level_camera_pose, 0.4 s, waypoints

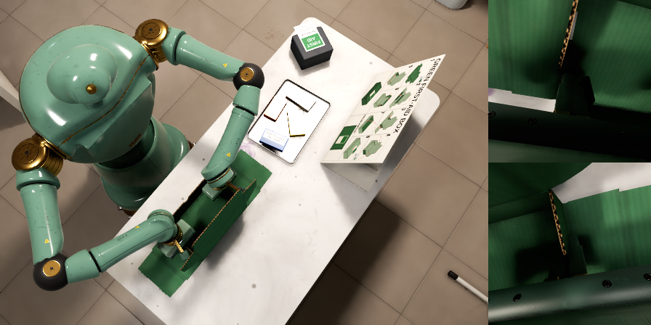R -192 1335 127, 27 94 -23, -64 0 -77, 2. L -90 1323 323, -1 100 0, -65 0 -76, 0. Base. Camera 2093, -1 95 30, 100 1 0
R452834282527594477436500423002 L478831331499600500435500424000 B500500500

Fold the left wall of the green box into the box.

R452837282527594478437500423000 L498828346511599503435510425000
